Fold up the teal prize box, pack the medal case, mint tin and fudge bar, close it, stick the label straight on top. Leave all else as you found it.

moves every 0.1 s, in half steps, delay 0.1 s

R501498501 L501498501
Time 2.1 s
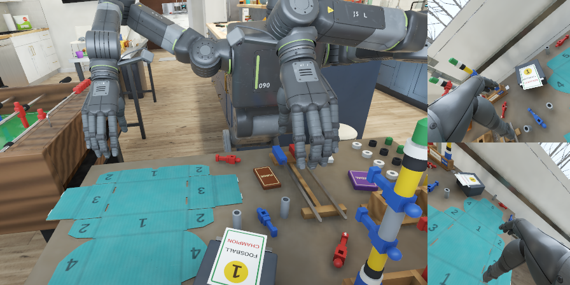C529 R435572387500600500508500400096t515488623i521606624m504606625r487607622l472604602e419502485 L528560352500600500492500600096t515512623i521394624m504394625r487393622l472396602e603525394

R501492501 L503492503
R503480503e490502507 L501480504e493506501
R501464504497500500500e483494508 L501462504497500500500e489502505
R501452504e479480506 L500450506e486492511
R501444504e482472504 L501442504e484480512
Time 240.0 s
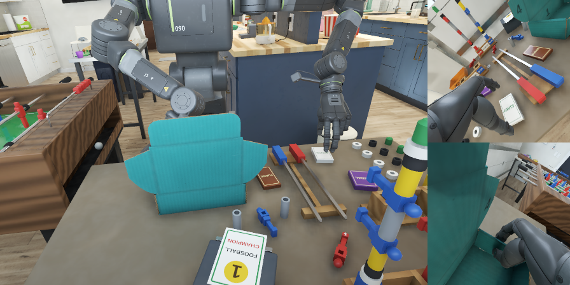C529 R456604383507597478402503481007t514535623i522558624m507557623r490543557l478542551e421524442 L575600426499600498509502600092t515507625i524400626m506400625r490460566l479461560e611506505

R457514510503508497500 L465500469500508500500 B500502520
R450514511503510497500 L461498468500510500500 B501503522
R447514511501510499500e462498500 L458498468500510500500 B501503523
R447514511501510499500e462496500 L457498466500510500500 B500503523
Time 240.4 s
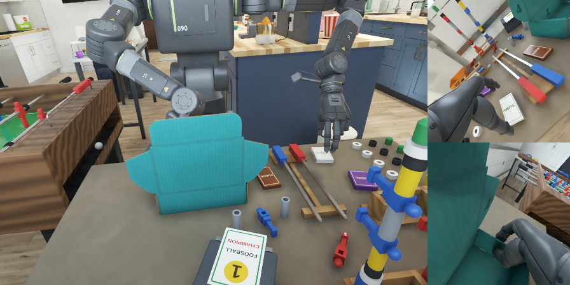C529 R456604382508597478402503481007t514535623i522558624m507557623r490543557l478542551e419524438 L575600426499600498509502600092t515507625i524400626m506400625r490460566l479461560e612506504

R447514511501510499500e462498500 L458500468500510500500 B500503523
R447514511501510499500e459500503 L457498466499510499500 B501504523
R449514513501508499500 L460498466499510499500e491510462 B501503523
R452514510501508499500 L461498468500510500500 B501503522
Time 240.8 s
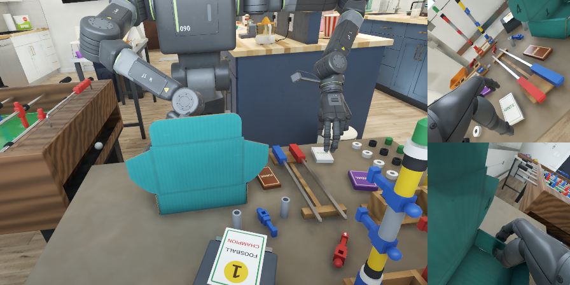C529 R456604382507597478402503481007t514536623i522558624m507557623r490543557l478542551e418522434 L575600426500600498509502600092t515507625i524400626m506400625r490460566l479461560e613507504

R456514509501508499500 L465500472500508500500 B500503520
R462514509501508499500 L468498475500508500500 B500503517
R466514508501506499500 L474500478500506500500 B500502515
R473514506501504499500 L476498481500506500500 B501501512
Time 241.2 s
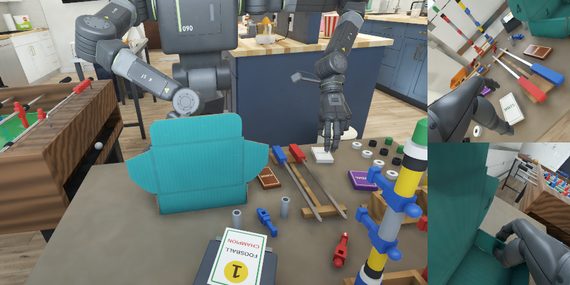C529 R456604382507597478402503481007t514536623i522558624m507557623r490543557l478542551e417521430 L575600426499600498509502600092t515507625i524400626m506400625r490460566l479461560e614508505

R479514506501504499500 L481498485 B500501510
R486514505 L485498490 B500501507
hold
R500514503
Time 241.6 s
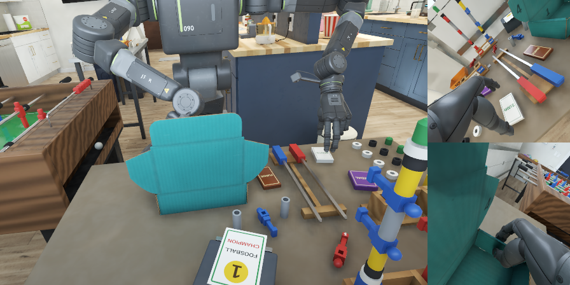C529 R456604382507597478402503480007t514536623i522558624m507557623r490543557l478542551e416521429 L575600426500600498508502600092t515507625i524400626m506400625r490460566l479461560e614508505

hold
L499498499
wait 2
R500504500498502507500
R501508499495506515500
R503512500492508521500e545526504
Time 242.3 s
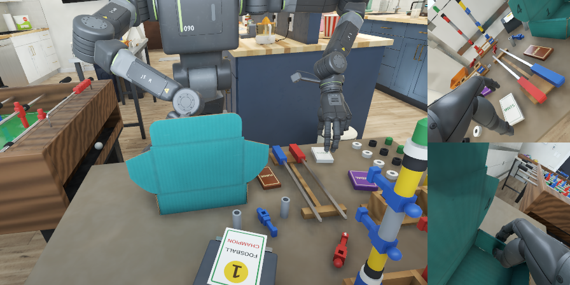C529 R456604382506597477402502481007t514535623i522558624m507557623r490543557l478542551e417521428 L575600426500600498508502600092t515507625i524400626m506400625r490460566l479461560e614509505

R503512500492508521500e541536508
R504512502492506521500
R504510502492506521500
R506510503490508521500
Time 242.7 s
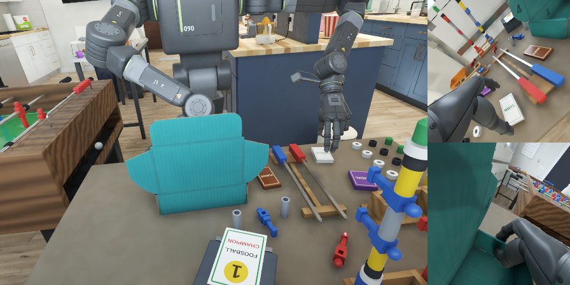C529 R456604382492596474402487485004t513536623i522555623m507555622r490544556l478542551e424525429 L575600426500600498508502600092t515507625i524400626m506400625r490460566l479461560e614509505

R506510503490508521500
Rt506530486m498493496r500499500
R501510501
hold
